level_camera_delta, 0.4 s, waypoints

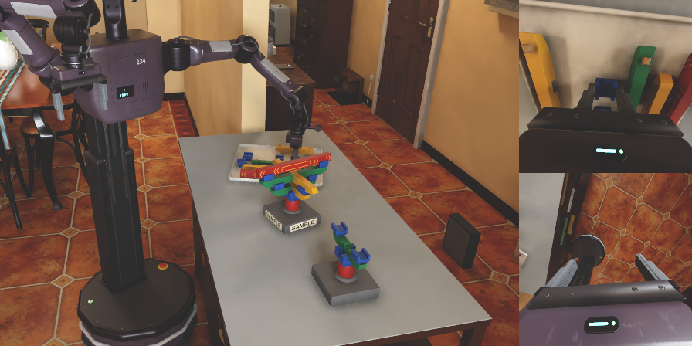R -455 481 1261, 0 100 0, -73 0 -68, 110. L 178 946 1959, 0 100 0, -10 0 -99, 37. Base. Camera 977, 1 46 89, 100 -2 0

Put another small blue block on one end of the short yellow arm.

R500500500500500500500 L523461533500500500463 B500500500
